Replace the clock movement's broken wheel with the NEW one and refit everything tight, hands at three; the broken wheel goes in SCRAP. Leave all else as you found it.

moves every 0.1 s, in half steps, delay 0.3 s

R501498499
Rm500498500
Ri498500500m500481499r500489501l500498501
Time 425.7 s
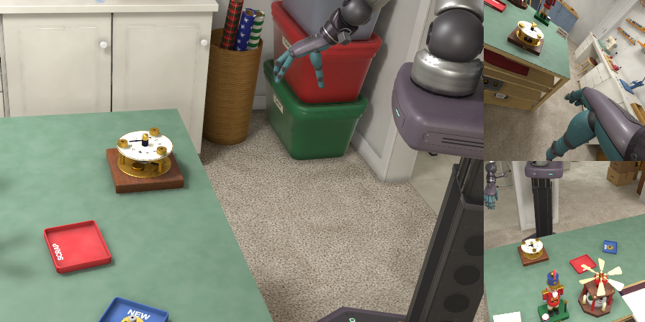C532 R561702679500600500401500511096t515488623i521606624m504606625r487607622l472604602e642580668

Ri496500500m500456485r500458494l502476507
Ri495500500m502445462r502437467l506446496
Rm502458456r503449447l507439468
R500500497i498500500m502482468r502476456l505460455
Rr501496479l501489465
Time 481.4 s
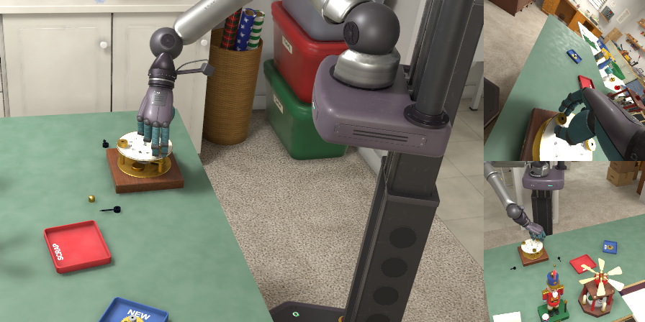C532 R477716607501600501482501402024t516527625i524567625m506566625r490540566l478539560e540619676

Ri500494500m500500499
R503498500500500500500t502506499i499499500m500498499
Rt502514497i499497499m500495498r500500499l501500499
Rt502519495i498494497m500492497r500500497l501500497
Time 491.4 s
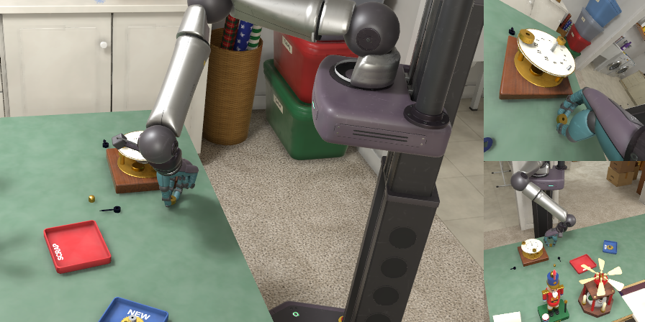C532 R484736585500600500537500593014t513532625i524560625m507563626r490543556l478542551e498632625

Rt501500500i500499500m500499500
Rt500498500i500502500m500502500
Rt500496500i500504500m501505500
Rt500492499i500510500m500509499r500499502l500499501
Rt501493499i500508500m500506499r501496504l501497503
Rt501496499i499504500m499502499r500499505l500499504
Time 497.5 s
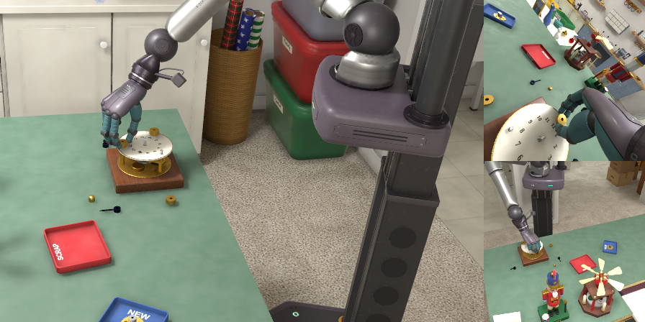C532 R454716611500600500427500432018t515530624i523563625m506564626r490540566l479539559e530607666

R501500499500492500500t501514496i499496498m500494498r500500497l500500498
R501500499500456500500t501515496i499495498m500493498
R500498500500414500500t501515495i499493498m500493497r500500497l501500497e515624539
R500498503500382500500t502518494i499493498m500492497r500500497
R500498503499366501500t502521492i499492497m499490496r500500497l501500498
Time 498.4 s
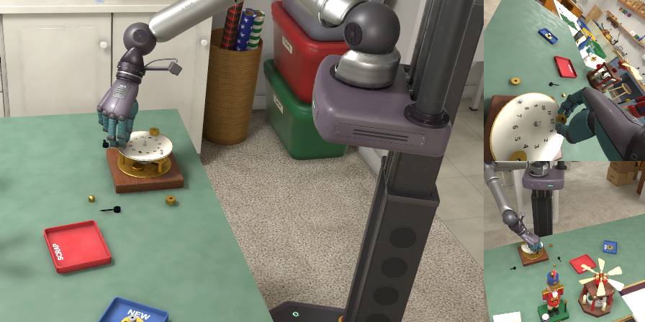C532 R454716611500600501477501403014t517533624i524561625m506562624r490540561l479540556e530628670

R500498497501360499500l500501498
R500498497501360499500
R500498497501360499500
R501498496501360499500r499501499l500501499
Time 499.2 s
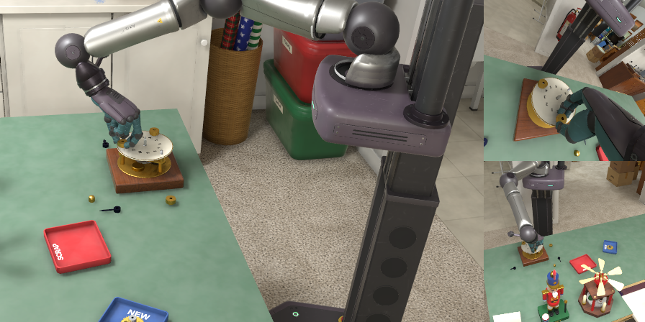C532 R453716611499600500599501484013t516534624i524560624m506562624r490541557l479541552e504634639

R503498497500360500500
R501498499501360499500
R503498500501360499500
R503498500501360501500e527436533
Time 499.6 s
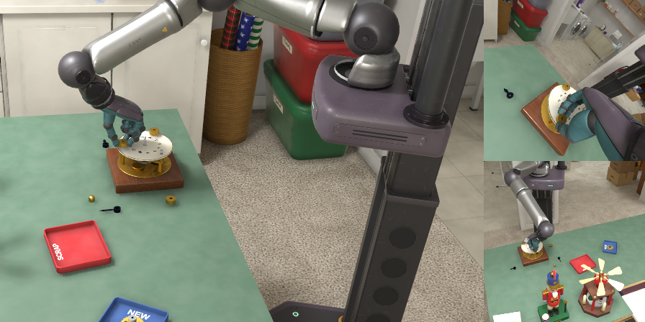C532 R453716611499600500572501569013t516534624i524561624m506562624r490543556l478542551e501624633

R503498500500360500500
R503498500500362500500
R503498500500362500500e552444562
R504498501500362500500
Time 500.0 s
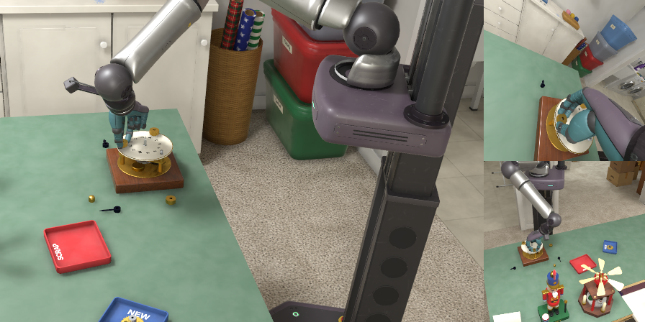C532 R453716611500600500508500600013t515534624i524560624m506563625r490543556l478542551e504616636

R504498501499362501500
R504498501499362501500t501527489i498489497e569462567
R501498501499362501500
R501500501499362501500
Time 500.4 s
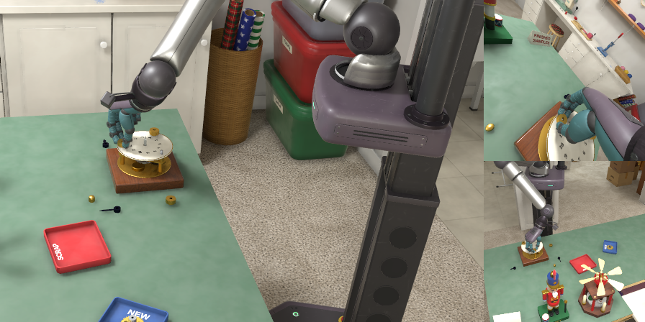C532 R454716611501600500425500566013t515533624i524560624m506563624r490543556l478542551e515603649

R501500501499362501500
R500498503499362501500
R499498501499362501500
R499498501500362500500t503522492i498492497m500488495e465510467
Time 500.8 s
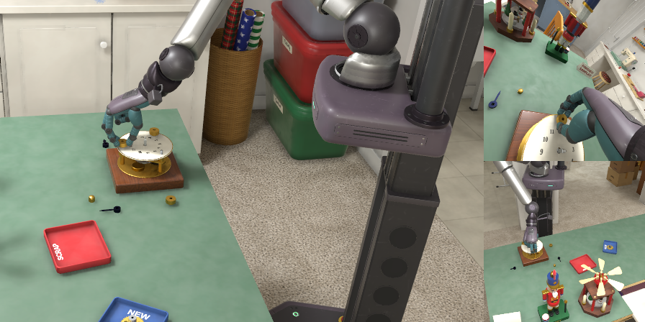C532 R454716611501600500400501501013t513533624i524559625m506563624r490543556l478542551e522598655

R499500501500362500500t501509498i499497499m500496499
R499500501500368500500t500499500i500501500m500501500
R499500501500404500500t500498500i500503500m500503500
Rt500496499i500505500m500505500
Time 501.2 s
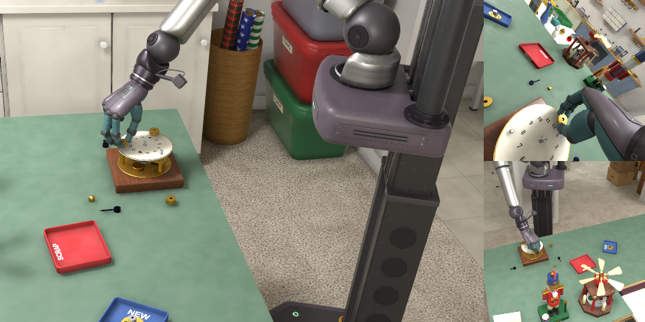C532 R454716611500600500432500427013t513533624i524559625m506562624r490543556l478542551e521595652

R497500500500484500500t501493500i500508500m500507500r500499502l500499503
Ri500507500m500504500r500498506
Rt502497500m500501500r500498504l501498506
Rt501499500r500497504
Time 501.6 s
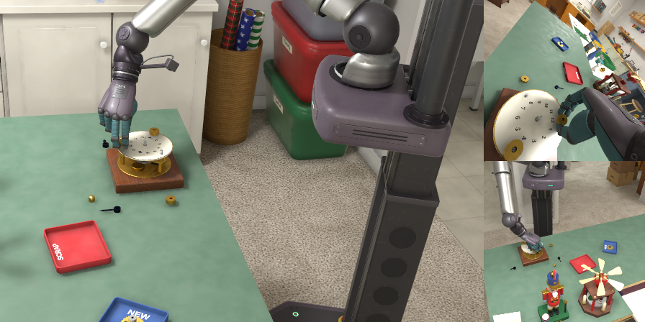C532 R454716611500600500488500401021t513529624i524563625m506567625r490543556l478542551e515601648

R501496499r500498504l500500503
R501496499500506500500i500500501l500500502e498494493
R501496499500540500500l500500502
R501498499500584500500r500501502
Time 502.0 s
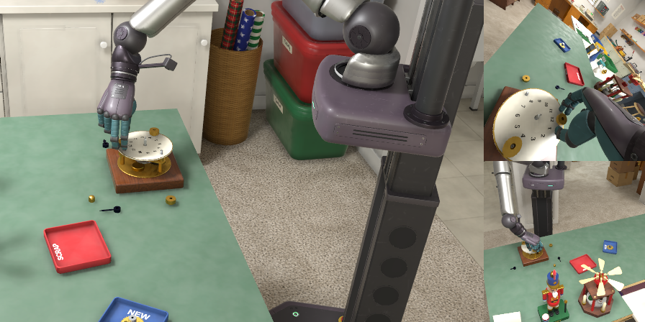C532 R454716611500600500488500401029t514525624i524569625m506569625r490540561l479539557e515602648

R503498500499618501500
R504498501499632501500
R504498501499636501500
R503498500500636500500r500500501
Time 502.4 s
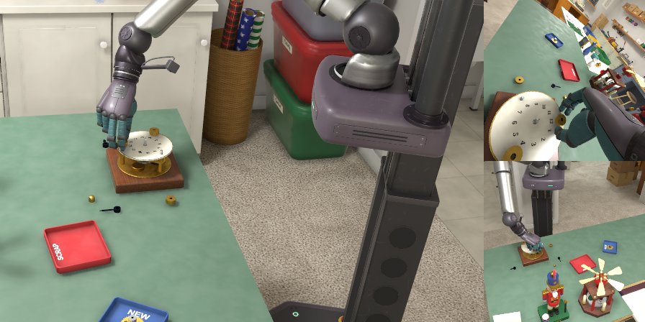C532 R453716611500600500460500408030t514524624i524569626m506569625r490540565l478539559e519597650

R504500498500636500500e511534532
R504500498500636500500
R503498500500636500500e466548490
R501498499500636500500
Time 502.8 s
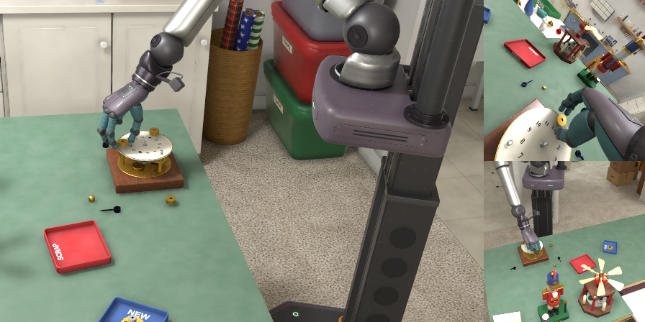C532 R453716611500600500407500464030t514524624i524569626m506569625r490540566l479539559e524596655

R501498499501636499500e435544444
R503498497503636500500
R503498497501636499500
R501498496501636499500e440562435
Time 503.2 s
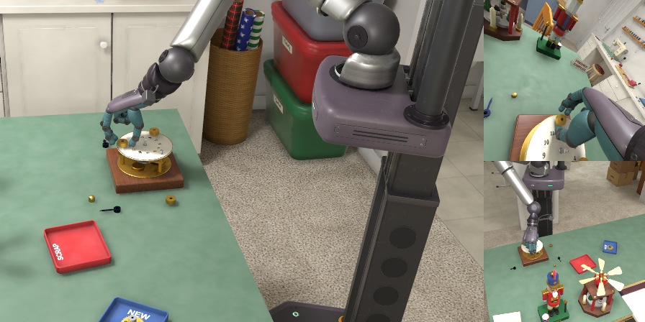C532 R454716611500600499409500543030t514524624i524569626m506569625r490540566l479539559e517604652

R500500497500636500500
R500500497501636499500
R500500500500636500500
R500500500500636500500
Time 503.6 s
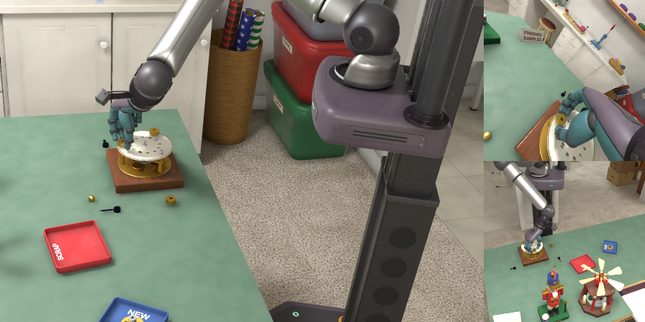C532 R453716611500600499468501595030t514524624i524569626m506569625r490540566l479539559e507613641

R500500500500636500500
R500500500500636500500
R501498501499634499500
R503498503499634499500
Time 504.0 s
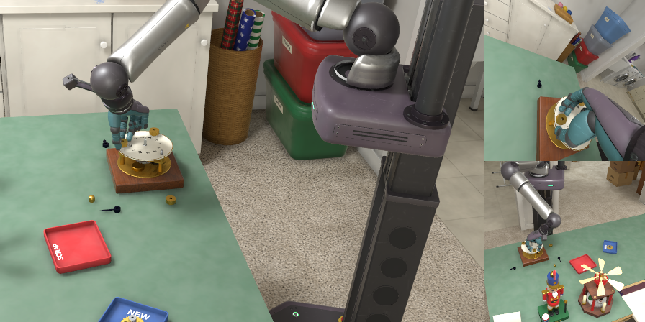C532 R453716611499600500537501593030t514524624i524569626m506569625r490540566l479539559e503621635

R503498503499634499500
R504500504500634500500
R503500503500634500500e532536563
R503500503500634500500
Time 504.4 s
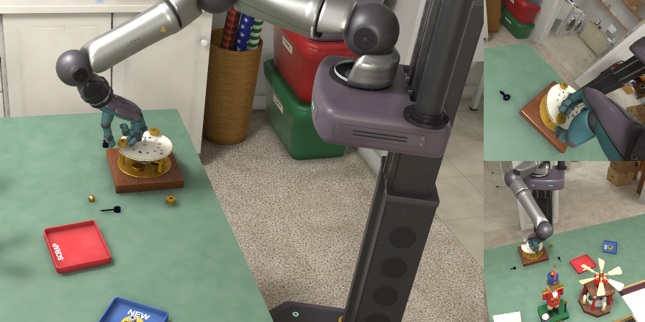C532 R453716610499600500593501537030t514524624i524569626m506569625r490540566l479539559e501630633

R503498503499636501500
R503498503499636501500
R503496503499636501500
R504498501499636501500
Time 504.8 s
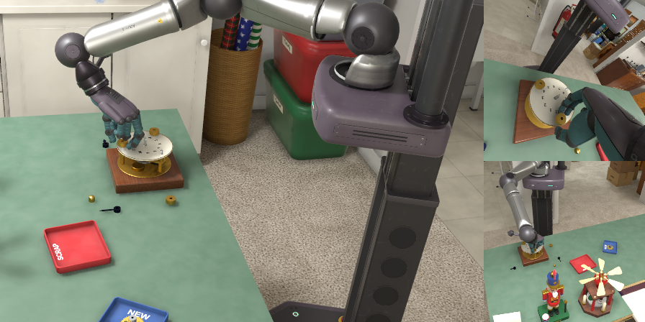C532 R453716611500600500587500451030t514524624i524569626m506569625r490540566l479539559e508637647

R503498500499636501500
R504498498500636503500t501504501i500494500m500496501
R504498498500634503500
R506496497500630503500t500504500i500493499m500495500
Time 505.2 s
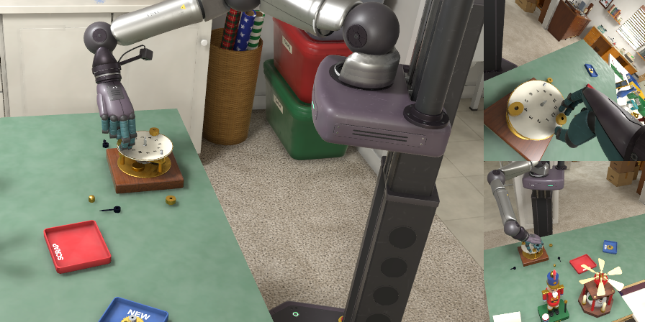C532 R453716611500600501524500403030t514524624i524569626m506569625r490540566l479539559e524635665

R506498497497594503500t500506500i499493500m500494500
Ri499499500m500494500
Rt500502500m500495500
R503498500500504503500t501504499i500496499m500498499
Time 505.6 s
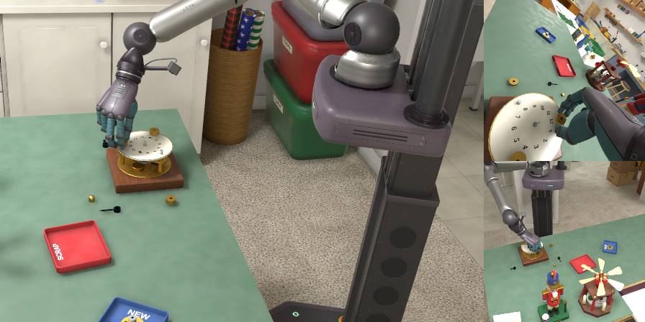C532 R453716611501600501448501414020t515528625i524563626m506564625r490540566l479539559e533620672

Rt502510497i499492498m500496497r500501498l500500499
Rt502514496i499491498m499494497r500500497l501500497
hold
R503498500500494500500t502514496i499492497m499493497r500500497
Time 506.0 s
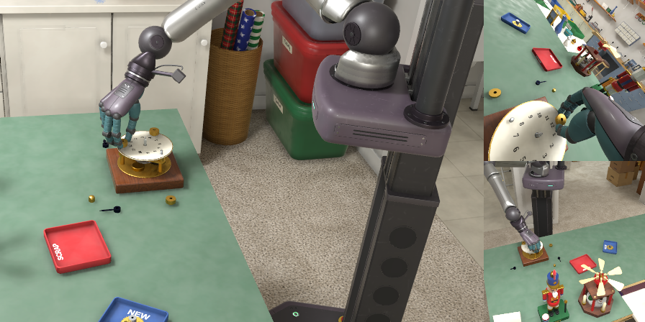C532 R453716611500600499437499422017t514529625i524562626m507561626r490540566l479539559e534618672

R503500500501458499500i499491497r500500497l500500498
R503500500501414499500r500500497l500500498
R503500500501380499500i498491497r500500497l500500498
R503498500500366500500t503515496i498490497r500500497l500501498
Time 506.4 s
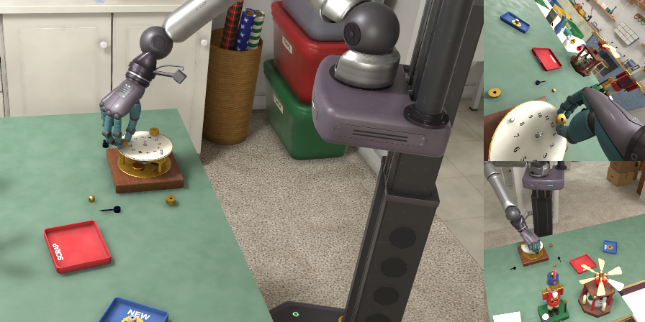C532 R454716611499600500438499421015t514531624i524561626m506561625r490540562l479540556e534620672

R503498500500362500500t503516495m500493497l500501498
R503500500500360500500t503517494i498488496m500492497r500501498l500501498
R501500499500360500500l500501498
R501498499501360499500t502517495i497488496r499501498
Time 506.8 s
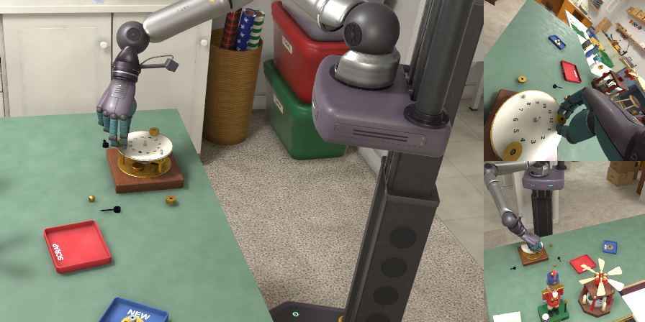C532 R453716611500600501501501400014t515531624i524561626m506560625r491540559l479540554e525635666

R503498500501360499500r499501499l500501499
R501498501501360499500
R500498500503362500500
R500498500503362500500m500493497r500502499
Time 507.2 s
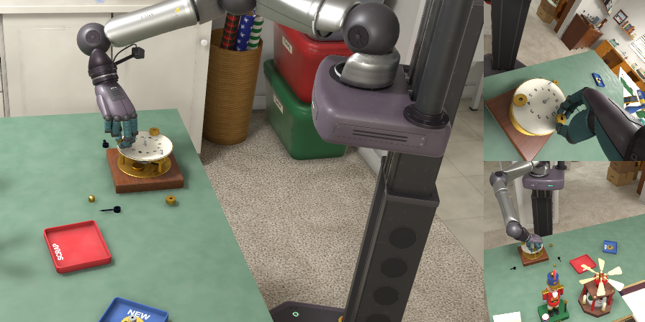C532 R453716611499600499574500433014t515531624i524561626m506560625r490541557l478541551e509637648

R500500500503362500500
R500500500501360501500
R500498500501360501500
R500500500501360501500
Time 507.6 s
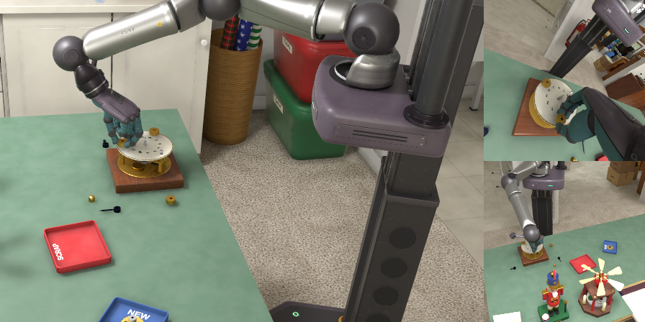C532 R453716611500600499600500508014t515532624i524561626m506560625r490542556l478542551e502634635

R501500499501360501500
R501500499501360501500
R501500499500360503500e525436535
R501500499499360501500
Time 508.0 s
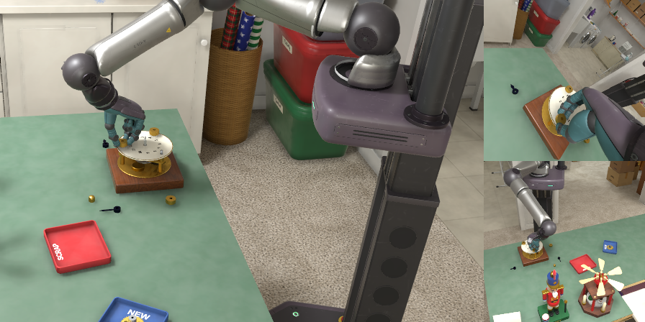C532 R453716611500600500562500578014t515532624i524561626m506561625r490543556l478542551e502624634

R501500499499360501500
R501500499500360500500e550442561
R503500497500360500500
R504500498499360501500
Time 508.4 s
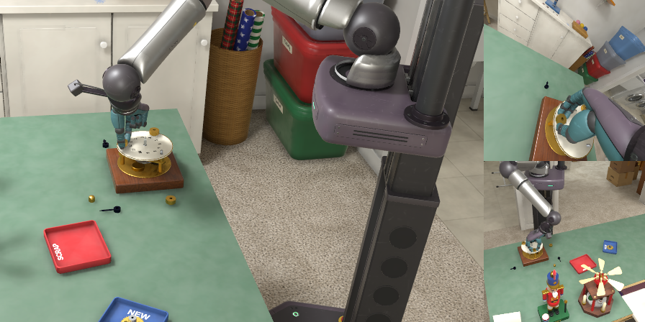C532 R453716611500600500495500600014t514532624i524561626m506561625r490543556l478542551e505616639

R504500498497358500500e573454571
R506500497497358500500
R506500497497358500500
R507500498499360501500t504519494m500496498
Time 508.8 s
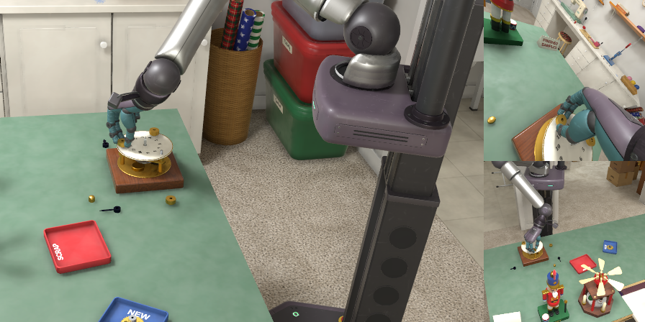C532 R453716611500600501418500557014t513530625i523559626m506559625r490543556l478542551e517604652

R507500498499360501500
R506500500497360500500
R506498500499360499500e466490454
R506500500499360499500t501516495i499493497m500498499
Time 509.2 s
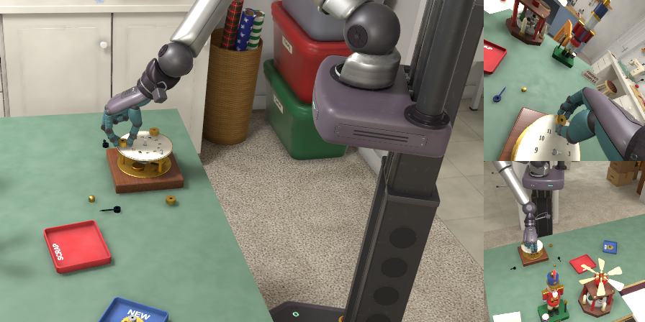C532 R453716611500600501401500488014t514529625i523559625m506558625r490543556l478542551e523598656

R507500501500360497500t500506499i500497499m500499500
R507500501500366497500t499499500i500501500m500501500
R509500503500402497500t499497500i499503500m500504500
R510500504498446496500t499495500i499504500m500506501
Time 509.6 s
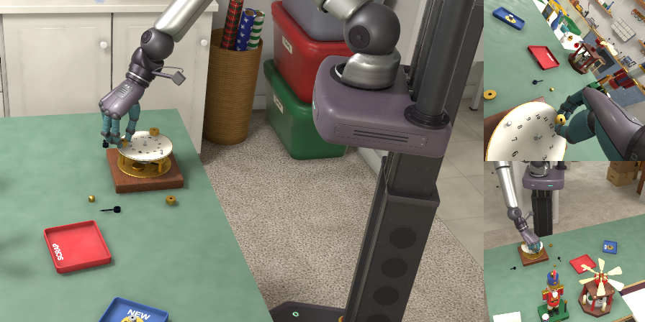C532 R453716611498600501441500419014t516529625i524559626m506558624r490543556l478542551e519595649

Rt499493500i499508500m500509501r500499502l500500502
R509498503500496497500t499497500i500508500m500507501r500498506l501498505
Rt500500499i500505499m500505500r500499504l500498503
Ri500501499r500497504l501498505
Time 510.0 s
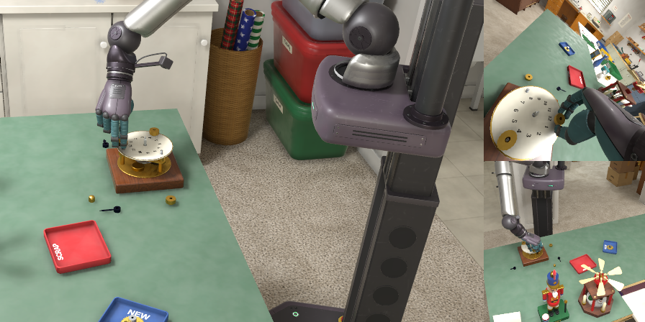C532 R453716611499600500500500400021t516526625i523563626m506561624r490543556l478542551e513603645

Rt500502500i500499500m500501500r500498504l500499504
R503498500500504500500t500501500l501499504
R503496500500540500500e514478508
R503496497500586500500r500501502
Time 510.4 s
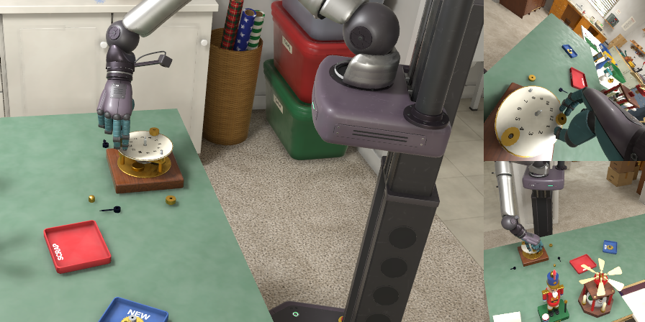C532 R453716611500600500502500400030t515524624i523570625m506568625r490541561l478540555e512603645

R504498498500622500500
R504498498499636501500
R503498500499638501500
R504498501500638500500
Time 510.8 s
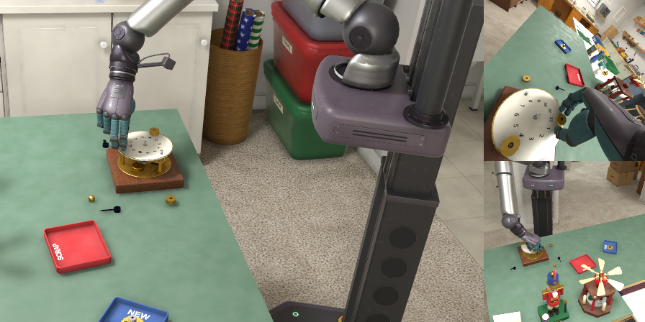C532 R453716611500600500473500404029t515525624i523569626m506569625r490540565l479539559e517597647

R504500501500638500500e530534556
R506500500500640500500
R506498500500640500500e484562518
R504496498500640500500e457556482
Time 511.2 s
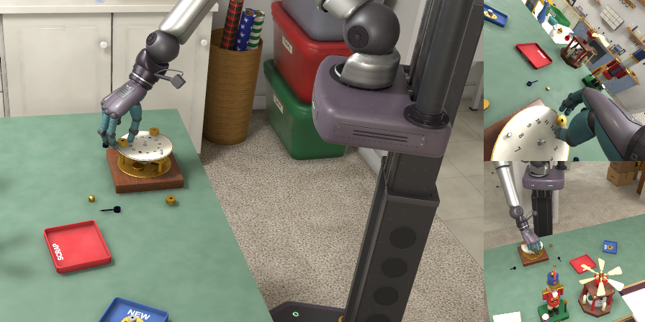C532 R453716611500600500412500453029t515525624i523569626m506569625r490540566l479539559e524595655

R501498499501638501500
R501498496503638500500e427548434
R500498497503638500500
R501498496501640499500e434560430
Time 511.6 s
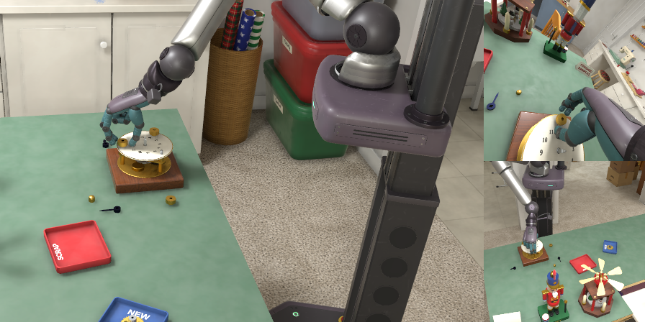C532 R454716611500600499406500533029t515525624i523569626m506569625r490540566l479539559e519605655

R501500499500640500500
R503500497500640500500
R501500499500638500500
R500500497500638497500
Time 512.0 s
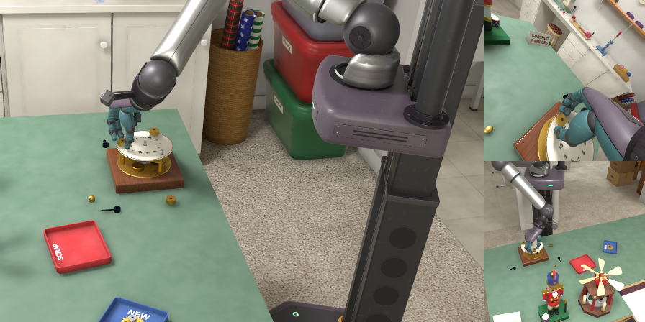C532 R453716611499600500451500587029t515525624i523569626m506569625r490540566l479539559e510611646

R500500500500638497500e476572464
R501500501499638499500e481556468
R503500503500638500500
R501498501500638500500
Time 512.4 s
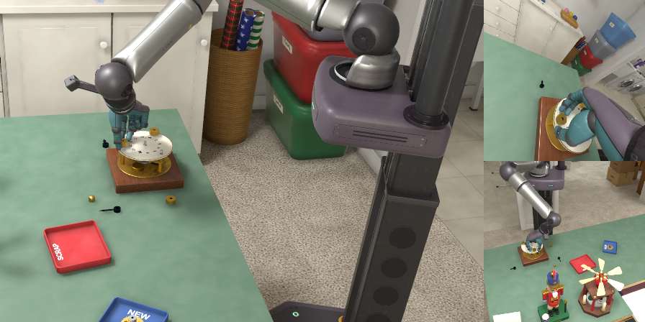C532 R453716611499600500540500592029t515525624i523569626m506569625r490540566l479539559e502625636

R501498501500636500500
R503498503500636500500
R503498503500638500500
R503498503499638501500
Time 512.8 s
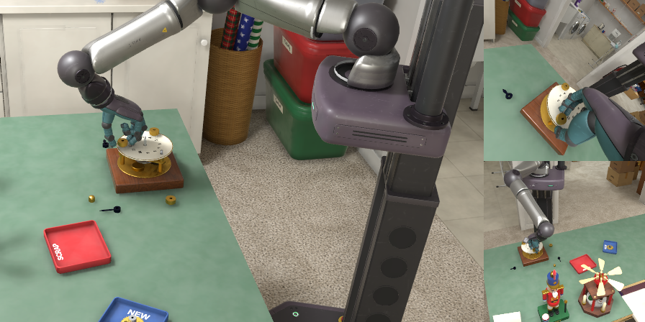C532 R453716611500600500591500542029t515525624i523569626m506569625r490540566l479539559e501631634

R503498503499638501500
R503498503499638501500
R503498503499638501500e587504612
R504498501499638501500
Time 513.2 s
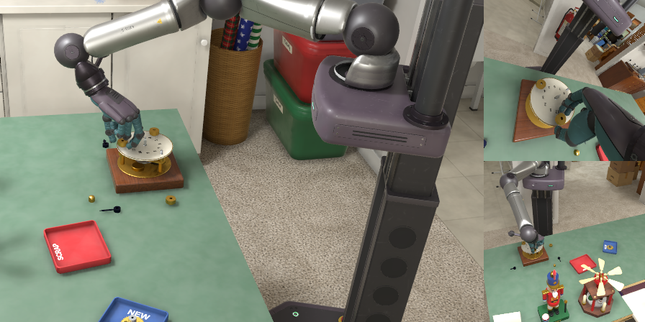C532 R453716611500600501593500463029t515525624i523569626m506569625r490540566l479539559e505636642

R504498501499638501500
R504496498499638501500t500504500i500495500m500496500
R504498498499636501500t500505500m500495500
R506498497500632503500i500494500
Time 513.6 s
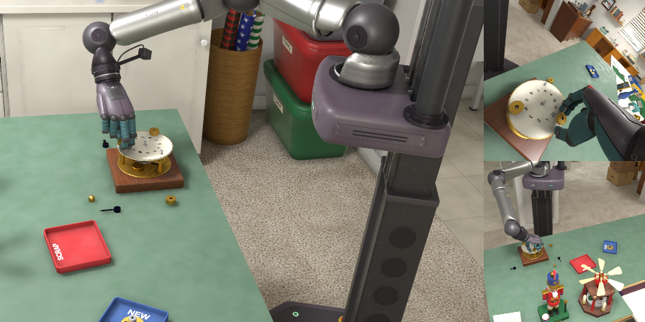C532 R453716611500600501526501404029t515525624i523569626m506569625r490540566l479539559e523635665

R506498497499598504500t500504500i500494500m500495500
R506496497t500504500i500494500m500495500
Rt500499500m500495500
Rt500504499i500497499m500498499
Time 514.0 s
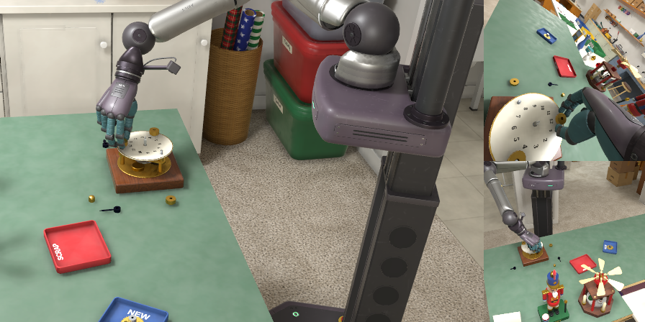C532 R453716611502600501457501410020t515529624i523564626m506564625r490540566l479539559e533626672

Rt501511497i499495498m500496498r500500498l500501498
R504500501500498500500t502518494i499492497m500494496r500500497l501500497
R503500500500464500500m499493496l501500497
R501498499500420500500t502517495i498490497m499491496r500500497l501500497
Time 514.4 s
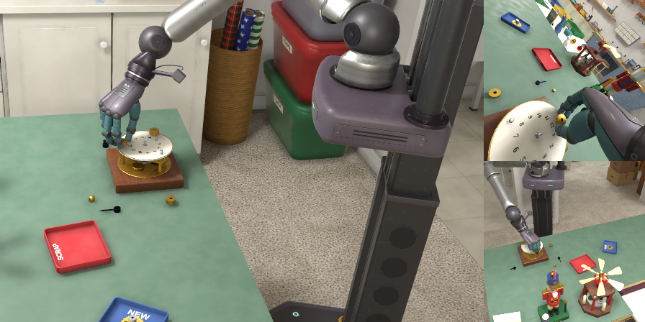C532 R453716611500600500437500422017t515529625i524561626m506561626r490540566l479539559e534618672

R501498499500382500500r500500497
R500498500500366500500t501516495l500500498
R500498500500360500500r500500497l500500498
R500498500500360500500
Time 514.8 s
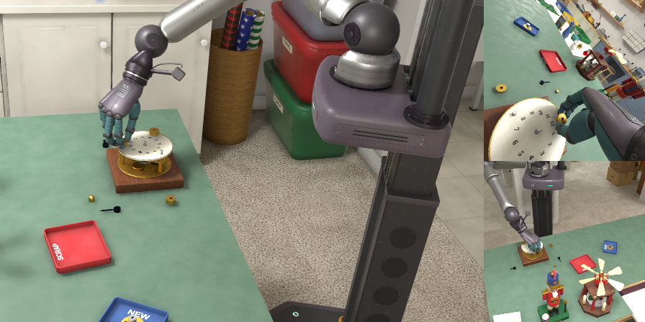C532 R454716611500600500460500408014t516532624i524561626m506561625r490540562l479539556e533630672

R501498499500360500500r500501497l500501498
R501498499500360500500
R501498499503360500500
R500498497503362500500r499501499l500501499
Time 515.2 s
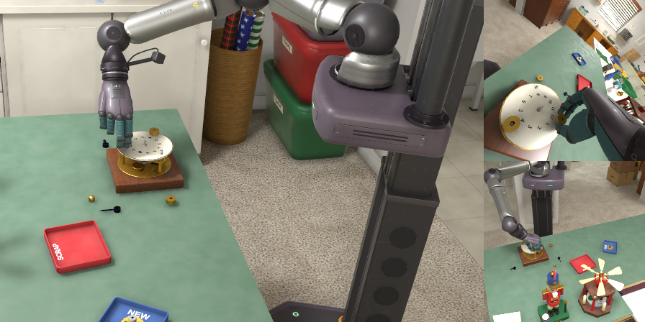C532 R453716611499600500539500408014t516532624i523561626m506561625r490540559l479539553e517638659

R500498497503362500500
R500498497503362500500
R500498497503360500500t500516495m500492497r500502499l500501499
R500498497503360500500
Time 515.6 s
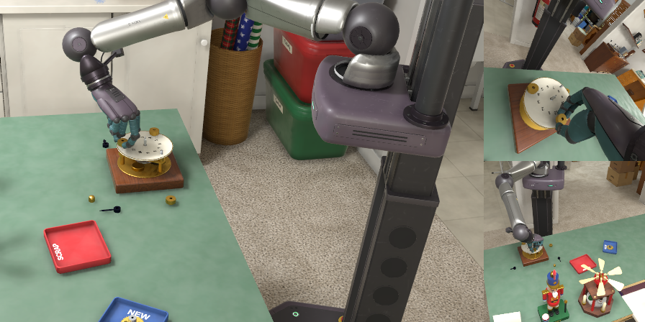C532 R453716611499600499594500466014t516532624i523560626m506561625r490541557l478541552e505637641

R500498497501360501500
R501498499501360501500
R501498499501360501500
R501498499501360501500
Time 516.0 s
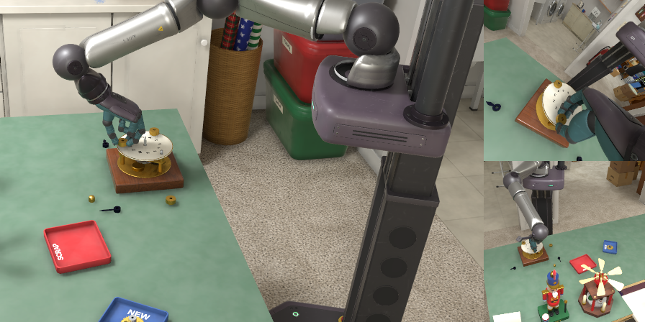C532 R453716611500600499593500536014t516532624i523561626m506561625r490543556l478542551e502632635

R501498499501360501500e525436535
R503498497500358503500
R503498497499360501500
R503498497499360501500e550440561
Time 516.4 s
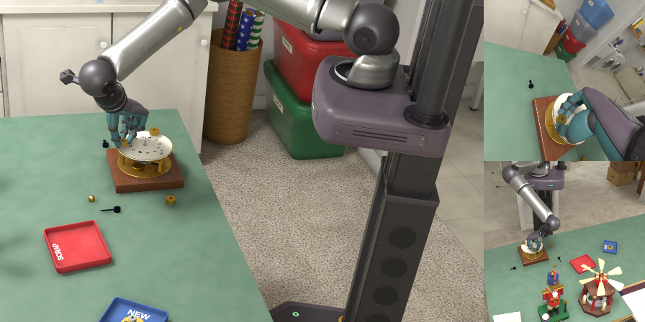C532 R453716611501600500528500596014t515532624i523560626m506561625r490543556l478542551e504619637

R504500498500362500500
R504500498500362500500e564452569
R504500498500362500500
R503500500500362500500
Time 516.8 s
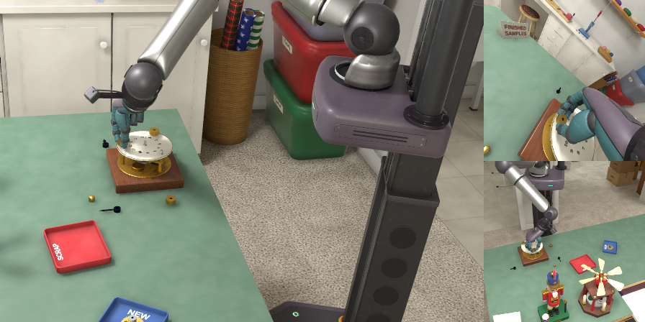C532 R453716611500600500448500585014t514532624i523560626m506561625r490543556l478542551e512609647

R504500501499362501500e558460543
R504500501499362501500
R503500500499362501500
R500500500499362501500
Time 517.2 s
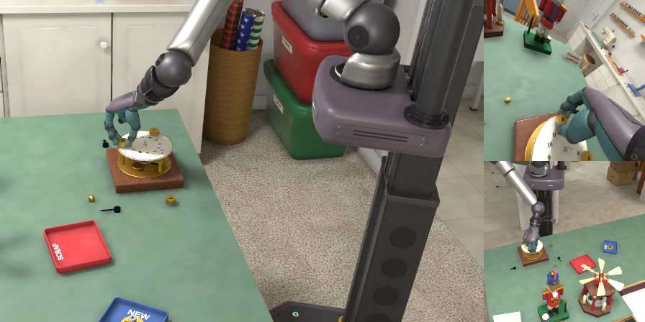C532 R453716611500600501402500520014t514531624i523560626m506561625r490543556l478542551e522600656

R500498500499362499500
R501498501499362499500e453512451
R501500501499362499500
R501500501500364500500
